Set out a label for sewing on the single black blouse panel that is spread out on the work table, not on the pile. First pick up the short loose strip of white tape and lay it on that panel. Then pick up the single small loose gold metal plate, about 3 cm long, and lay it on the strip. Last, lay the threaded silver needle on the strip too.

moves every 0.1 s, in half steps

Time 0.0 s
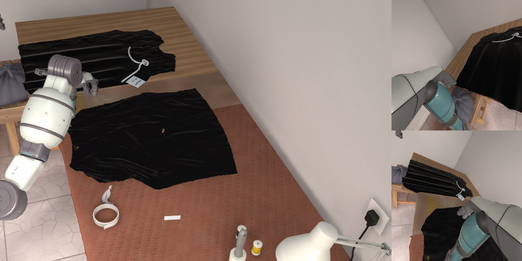C540 R414772601499600500528500596119t521486652i530630654m506630655e379779487 L301766704500600500472500404119t522514652i530370654m506370654e180734696

hold
Ri499500500m500498500
Ri497500500m500476498
Ri494500500m501446482
Ri493500499m502435454
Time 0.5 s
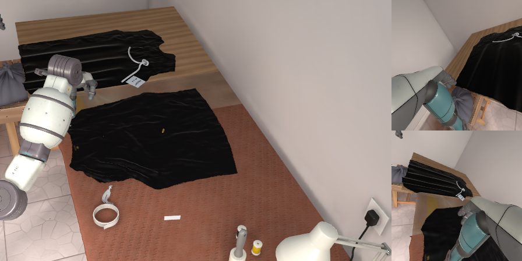C540 R414772601499600500528500596101t521486652i525629653m506586643e379779487 L301766704500600500472500404119t522514652i530370654m506370654e180734696

Rm502454449
Rm502481465
hold
Rm500499492
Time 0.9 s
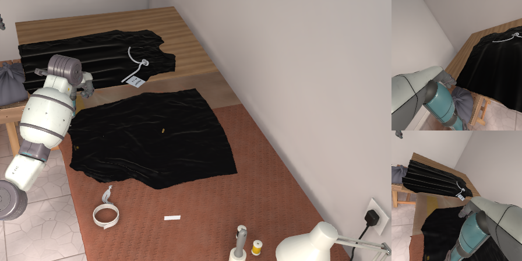C540 R414772601499600500528500596083t521486652i522626654m508554598e379779487 L301766704500600500472500404119t522514652i530370654m506370654e180734696

Ri499499500
R506502491500504500500t500503501i500496501
R517506479500512500500t500507501i500494500
R531510466500522500500t500510501i500493499
